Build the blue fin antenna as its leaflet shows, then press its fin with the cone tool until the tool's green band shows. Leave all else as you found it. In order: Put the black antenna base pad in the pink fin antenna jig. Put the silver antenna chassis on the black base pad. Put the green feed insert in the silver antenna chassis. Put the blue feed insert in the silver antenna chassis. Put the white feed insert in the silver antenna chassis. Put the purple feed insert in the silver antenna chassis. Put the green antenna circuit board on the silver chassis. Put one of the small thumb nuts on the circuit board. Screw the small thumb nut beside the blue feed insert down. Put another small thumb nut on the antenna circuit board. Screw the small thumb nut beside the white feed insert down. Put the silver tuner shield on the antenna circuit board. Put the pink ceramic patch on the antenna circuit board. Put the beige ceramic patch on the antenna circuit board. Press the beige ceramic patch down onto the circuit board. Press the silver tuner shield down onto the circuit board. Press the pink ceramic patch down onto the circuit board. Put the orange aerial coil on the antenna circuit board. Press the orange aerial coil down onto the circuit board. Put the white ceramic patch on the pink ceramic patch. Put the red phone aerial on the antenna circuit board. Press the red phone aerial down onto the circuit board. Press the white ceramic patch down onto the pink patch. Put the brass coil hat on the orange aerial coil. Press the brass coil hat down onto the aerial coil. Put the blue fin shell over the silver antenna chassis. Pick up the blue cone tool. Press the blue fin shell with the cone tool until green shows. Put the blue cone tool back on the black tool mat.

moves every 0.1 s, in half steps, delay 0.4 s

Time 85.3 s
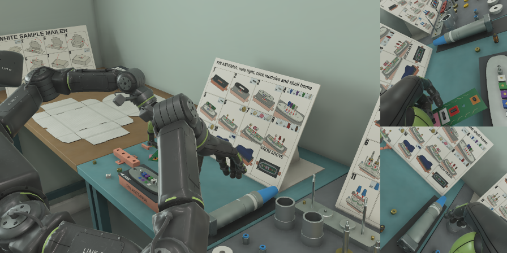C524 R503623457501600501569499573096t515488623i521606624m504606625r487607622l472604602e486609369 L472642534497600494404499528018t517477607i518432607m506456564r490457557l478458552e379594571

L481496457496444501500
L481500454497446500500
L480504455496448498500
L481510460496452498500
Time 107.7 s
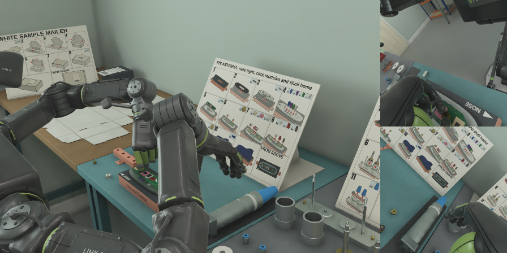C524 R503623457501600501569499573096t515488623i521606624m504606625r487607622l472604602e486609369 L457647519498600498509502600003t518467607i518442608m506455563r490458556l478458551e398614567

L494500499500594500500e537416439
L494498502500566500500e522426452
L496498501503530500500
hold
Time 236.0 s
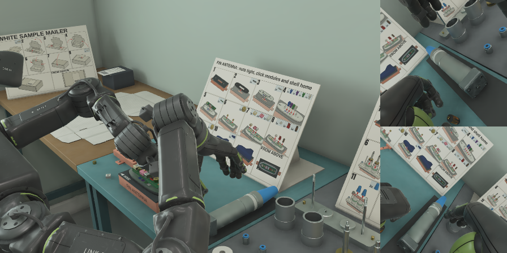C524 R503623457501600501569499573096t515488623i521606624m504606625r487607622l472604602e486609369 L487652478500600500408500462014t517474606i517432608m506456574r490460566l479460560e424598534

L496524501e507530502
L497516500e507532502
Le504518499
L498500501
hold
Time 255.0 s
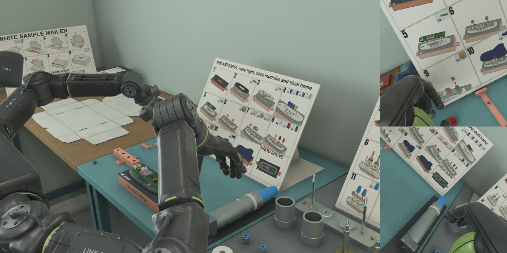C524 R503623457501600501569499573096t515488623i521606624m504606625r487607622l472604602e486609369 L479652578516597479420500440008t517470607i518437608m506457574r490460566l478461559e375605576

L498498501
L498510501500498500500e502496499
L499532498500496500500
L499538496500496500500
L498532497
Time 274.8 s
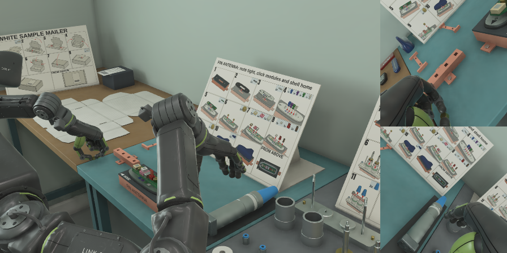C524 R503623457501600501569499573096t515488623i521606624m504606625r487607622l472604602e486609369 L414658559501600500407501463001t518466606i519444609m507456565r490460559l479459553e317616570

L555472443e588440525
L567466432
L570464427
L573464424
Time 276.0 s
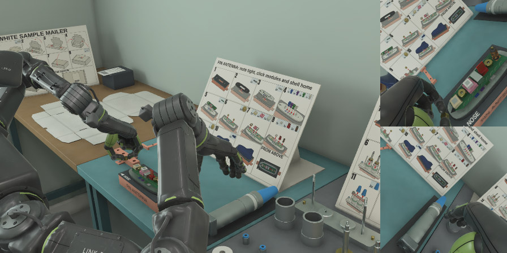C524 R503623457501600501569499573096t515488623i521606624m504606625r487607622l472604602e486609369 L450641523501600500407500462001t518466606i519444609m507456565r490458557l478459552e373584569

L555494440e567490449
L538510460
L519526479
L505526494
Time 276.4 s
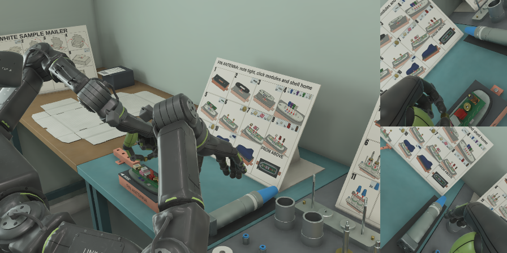C524 R503623457501600501569499573096t515488623i521606624m504606625r487607622l472604602e486609369 L465635506501600500407501463001t518466606i519444609m507456565r490458557l478459552e393578556

L499512498499500498500
hold
hold
hold
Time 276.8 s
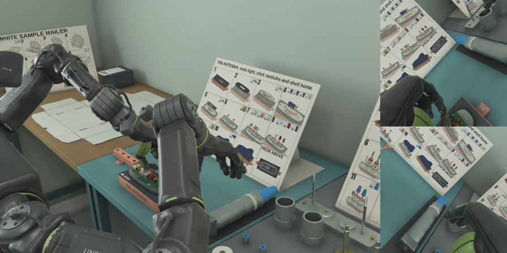C524 R503623457501600501569499573096t515488623i521606624m504606625r487607622l472604602e486609369 L471639500501600500407501463001t518466606i519444609m507456565r490458557l478459552e401579551

hold
L497498502
L494498502
hold
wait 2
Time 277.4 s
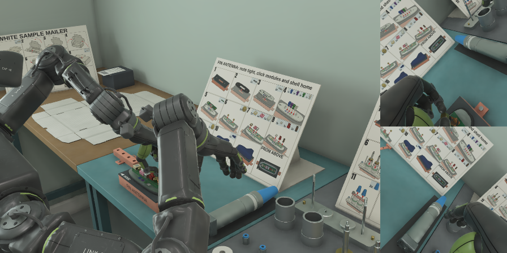C524 R503623457501600501569499573096t515488623i521606624m504606625r487607622l472604602e486609369 L471639500502600500407502462001t518466606i519444609m507456565r490458557l478459552e400579551

L498500501502500499500
L498502501503500498500
L498502501
L498502501
L498502504
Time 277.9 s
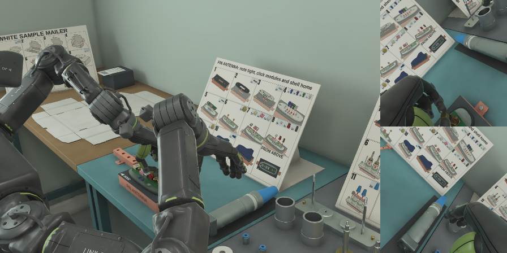C524 R503623457501600501569499573096t515488623i521606624m504606625r487607622l472604602e486609369 L471640501502600500407502462001t518466606i519444609m507456565r490458557l478459552e400579551

L498502504
L498502501
hold
L497502500
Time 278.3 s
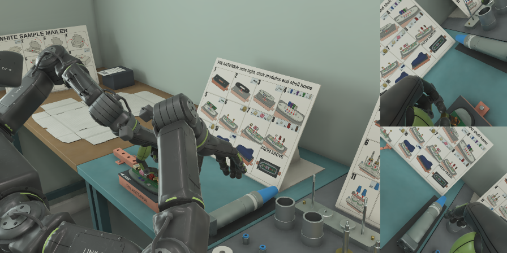C524 R503623457501600501569499573096t515488623i521606624m504606625r487607622l472604602e486609369 L471640501503600501407503462001t518466606i519444609m507456565r490458557l478459552e401579551

L497500500
hold
L497498500
hold
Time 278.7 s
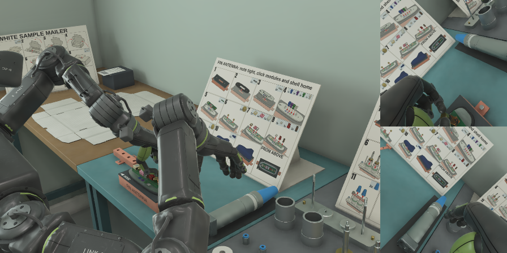C524 R503623457501600501569499573096t515488623i521606624m504606625r487607622l472604602e486609369 L471641501503600501407503462001t518466606i519444609m507456565r490458557l478459552e401580551

hold
L497498500t500499499i500503498
Lt500500501i500501500
Lt500502500i500498500
Lt500505501i500496500
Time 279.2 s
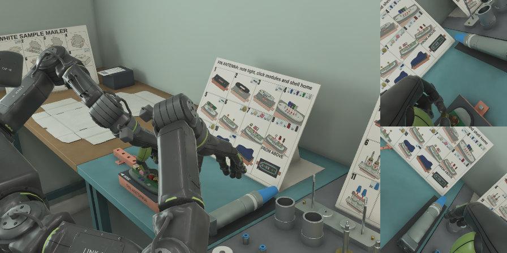C524 R503623457501600501569499573096t515488623i521606624m504606625r487607622l472604602e486609369 L471641501503600501407503462001t518466606i519444609m507456565r490458557l478459552e401580551

Lt500507500i499491499m500500502r500500502l500500502
Lt500505500m500501505r500502503
Lt500500499i499496499m500500506r500503504l501502505
Lm500500506r500501503
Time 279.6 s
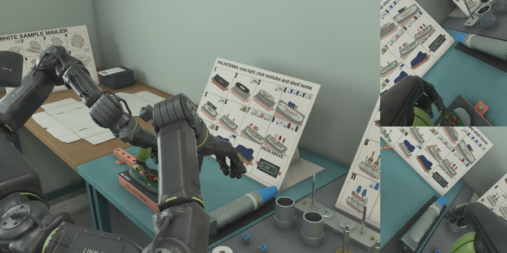C524 R503623457501600501569499573096t515488623i521606624m504606625r487607622l472604602e486609369 L471641501503600501407503462003t518467607i519443609m507456565r490458557l478459552e401580551

L498492501m500500505r500500502l501501504
L498480501t500499500r500500502l500500502
L498478501r500500502l500500502
Lr500500502
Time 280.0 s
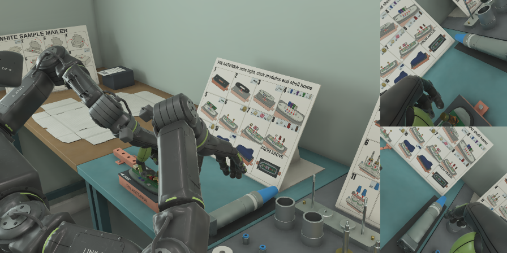C524 R503623457501600501569499573096t515488623i521606624m504606625r487607622l472604602e486609369 L471641501503600501407503462011t518472607i518435608m507456570r490460561l479460556e401580551

L497496500r500500502
Lr500500502
hold
L496496501499490498500t500495500i500505500
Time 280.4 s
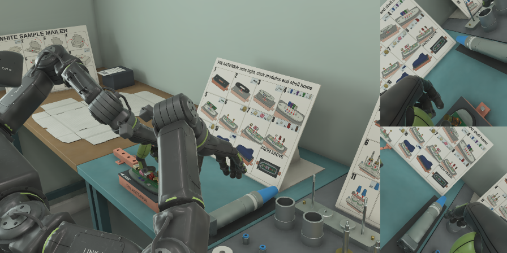C524 R503623457501600501569499573096t515488623i521606624m504606625r487607622l472604602e486609369 L471638501503600501407503462010t518471606i518436608m507456574r490460564l478461559e400579551

L496494501498474501500
L494494499498466504500e515480469
L494498499497468502500i501505500
L496504501498478501500t500499500i501505500
L496514501500490500500t500503500i501505500
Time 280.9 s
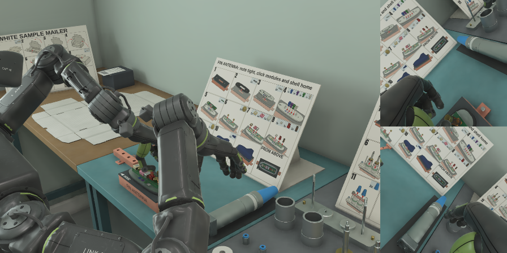C524 R503623457501600501569499573096t515488623i521606624m504606625r487607622l472604602e486609369 L471638501503600501410503457006t518469607i518438608m507456574r490460566l478461559e401577549

L498520501t500504500i501505500
L498522501500500500500i500505500
L497518500t500497499i500501499
Lt500493498i500502499m500500497r500500498l500499498
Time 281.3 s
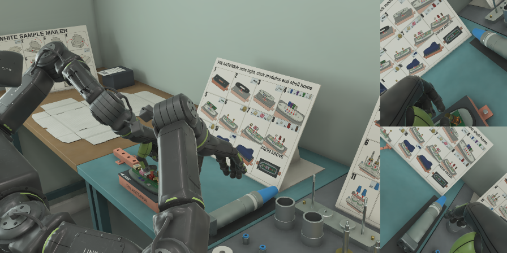C524 R503623457501600501569499573096t515488623i521606624m504606625r487607622l472604602e486609369 L470638500501600499420500440000t518465606i519444608m507456574r490460566l479461559e403576546

Lt501491497i501503499r500500497l501500497
Lt500495498i500502501m500500497
Lt501497498i500501501m500500497r500500497l501499498
L496500498m500500497l500499498
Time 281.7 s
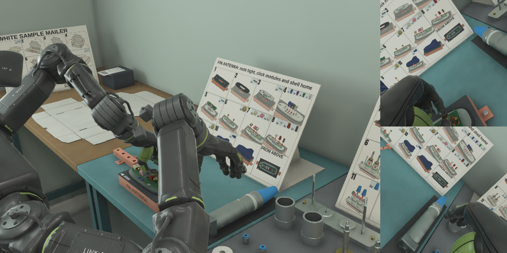C524 R503623457501600501569499573096t515488623i521606624m504606625r487607622l472604602e486609369 L471641501502600500420501440000t518467606i520448605m507456574r490460566l478461559e404577546

L497478500500500500500r500499498
L497468500t500497499i500502501
Lt500497500i500503500m500500499r500499498l500500499
L498492501499500498500t500496499i500504499m500500498l500500499
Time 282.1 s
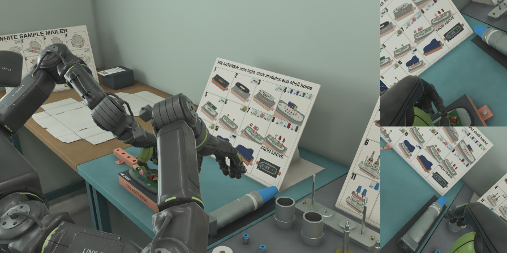C524 R503623457501600501569499573096t515488623i521606624m504606625r487607622l472604602e486609369 L471641501502600500420501440000t517465606i520447605m507456570r490460562l479460556e404577546

L498498501t500497502i500501502m499500506r500501506l500501505
hold
L498498501t500497501i500500501
Lt499500500
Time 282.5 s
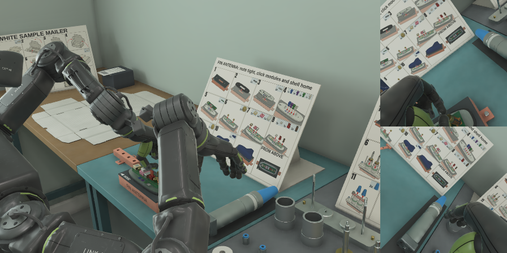C524 R503623457501600501569499573096t515488623i521606624m504606625r487607622l472604602e486609369 L471637500502600499420501440000t518462605i519449606m507456568r490459560l478460555e403575546

Lt500497498i501504498m501500500r500500499l501500499
Lt500494496i501507496m501500497r500500497l501500497
Lt501492495i501508495
Lm500500497r500500497l501500497
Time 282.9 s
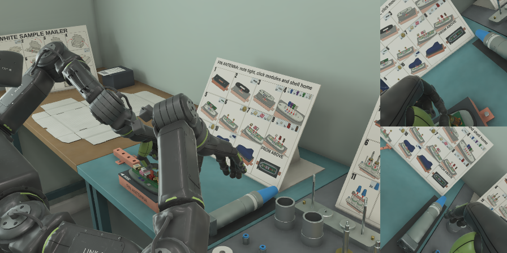C524 R503623457501600501569499573096t515488623i521606624m504606625r487607622l472604602e486609369 L471637501503600499420501439000t518460607i519448608m506457574r490460566l478461560e403576546

Lt501492496m500500497r500500497l501500497
Lt501493496i499505496m500500497r500500497
Li498504497m500500497r500500497l500500498
Lt501494496i498504497m500500497r500500497l500500498
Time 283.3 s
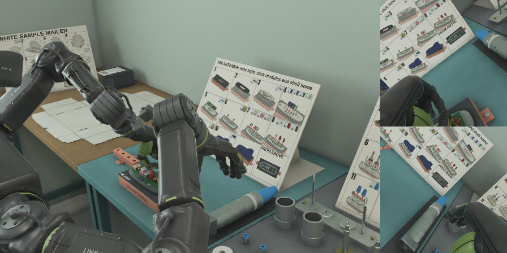C524 R503623457501600501569499573096t515488623i521606624m504606625r487607622l472604602e486609369 L471637501503600499420501439000t517460606i522451607m507457571r490460563l479461557e403576546

Li499504497m500500497l500500498
Lt501495496m500500497r500499498l500499498
Li501504497m500500497r500499498
Lm500499498l500499499
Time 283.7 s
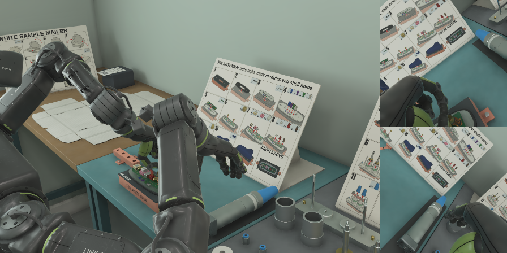C524 R503623457501600501569499573096t515488623i521606624m504606625r487607622l472604602e486609369 L471637501503600499420501439000t517459606i520450607m507456567r490460560l479461554e403576546

Li499502498r499499499l500499499
Lt501496497m500499499r499499499l500499499
Lt500501500i498497501m500499498r500499498l500499499 B505501496
Lt500502500m500500501r500498500l500499500 B517502487
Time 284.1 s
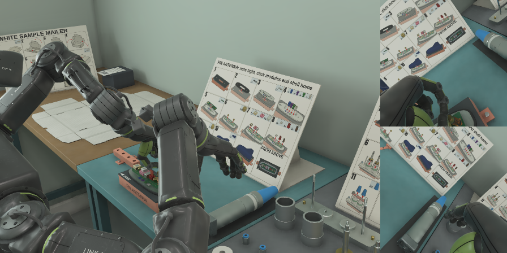C524 R503623457501600501569499573096t515488623i521606624m504606625r487607622l472604602e486609369 L471637501503600499420501439000t517460605i523451606m507456564r491460557l479460552e403576546

Lm500501503r500499502l501500502 B532503475
Lm500501504r500500503l501501503 B544503466
Lt500496498i500504498m500500503 B552504460
Lt501493497i500506497m500500501r499500500l500501500 B555504458
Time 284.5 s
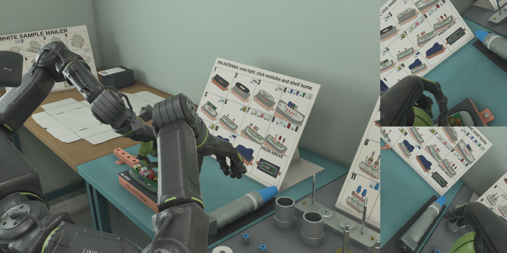C524 R504623456501600501570498572096t515488623i521606624m504606625r487607622l472604602e487609369 L473636500503600499419502441000t517460605i521448607m507455562r490458556l478458551e407576547

Li500506497m500499498r500499498l500499499 B552504460
Lt501497499i500503499m500500497l500499498 B543504466
Lt500501501i499500501r500499498 B531503475
Li499499501m500500501r500500501l500501500 B516501487
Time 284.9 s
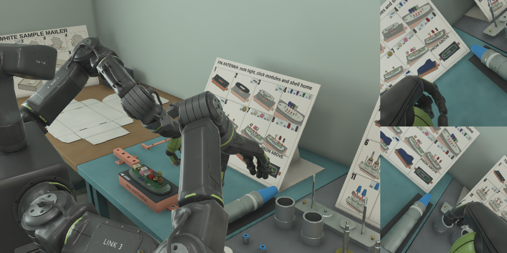C524 R522623456501600501577499563096t515488623i521606624m504606625r487607622l472604602e494609371 L495637504502600499413501450000t517460604i521449606m507456566r490458559l479459553e434576557

Lm500500503r500501502l500501502
hold
Lt501498499i500502498m500501503r500501502l501500502
Lt501495497i500505496m500500501r500500501
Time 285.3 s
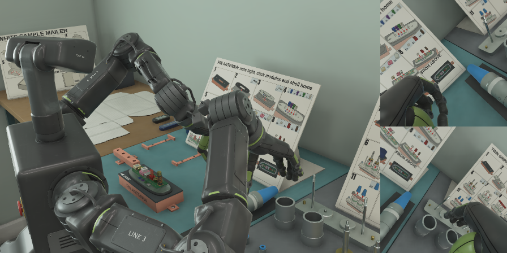C524 R533623455501600501582499557096t515488623i521606624m504606625r487607622l472604602e498609372 L510637504502600498410501457000t517460605i521449607m507456564r490457557l478459552e453575562

Lt501493497i501506496m500500498r500499499l500500499
Lt501496498i501504498r500499497l500499498
Lt500500501i499500500m500500497
Li497499501m500500499r500500499
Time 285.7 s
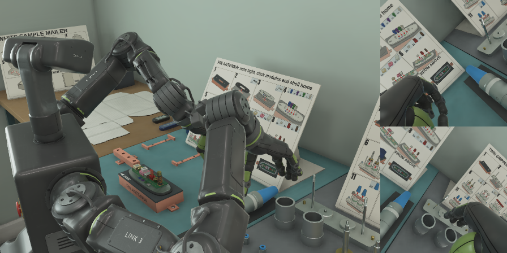C524 R532623454501600501582499557096t515488623i521606624m504606625r487607622l472604602e498609372 L509637504502600499410502457000t517460605i521449606m507456567r490459560l479459554e452575562

Lt500501500m500500501r500500501l500501501
Lm500500503r500501502l501501502
Lt501501501i500499502m500501503
Lt501507508i498487513m499501515r500503506l501501502
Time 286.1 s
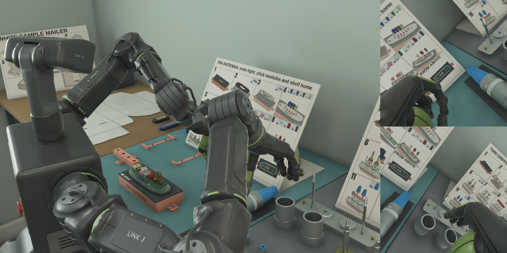C524 R532623454501600501582499557096t515488623i521606624m504606625r487607622l472604602e498609372 L510637504502600498410501457000t517460605i521448607m507456564r490458557l478458552e452576562

Lt499528519i498465519m498490539r499502530l503505515
Lt497543517i501451513m497460554r497475557l500496541
Lt497543509i503462504m498438543r494441556l495463552
Lt500525501r498432533l491433534
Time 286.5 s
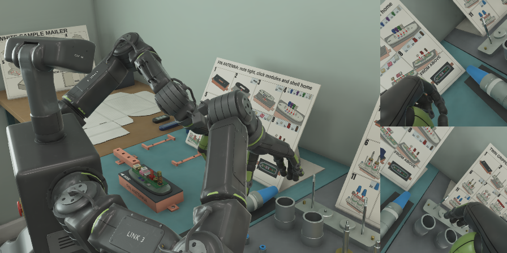C524 R532623454501600501582499557096t515488623i521606624m504606625r487607622l472604602e498609372 L510637504502600498410501457000t517462607i520446611m507457570r490459560l479460554e452576562

Lt500511498l493440509
Lt500505499i500496499m500490500r502485498
Lt500503499i500497499r501495499l499490495
hold
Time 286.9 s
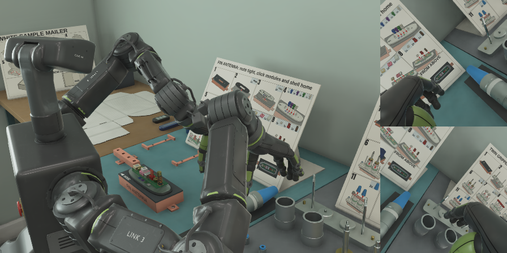C524 R532623454501600501582499557096t515488623i521606624m504606625r487607622l472604602e498609372 L510637504502600498410501457092t515508624i521398625m504404626r486412623l475430609e452576562

Lt500499501i500502501m500501500r500499500l500498499
L492498513500504500500t500492502i500509502m500511500r500510500l500505502
L482498533500508500500r500511500l500504502
L471496558500516500500m500504500r500504500l500504502
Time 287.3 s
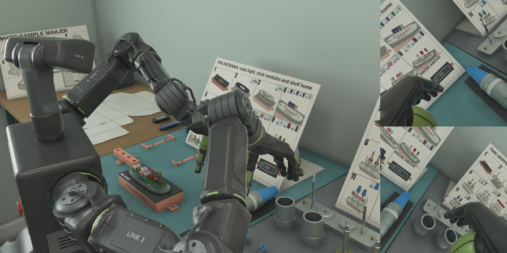C524 R532623454501600501582499557096t515488623i521606624m504606625r487607622l472604602e498609372 L510637504502600499410501457096t515513623i521394624m504394625r488394622l472398604e452576562

L460494581500526500500t500495500i500503500m500503500r500502500
L453494596500532500500t500497501i500499500m500501500e412528604
L450494601500538500500t500491502i500503501m500504500e397538603
L450494601501542502500t500498500i499500500m501500500e385550596
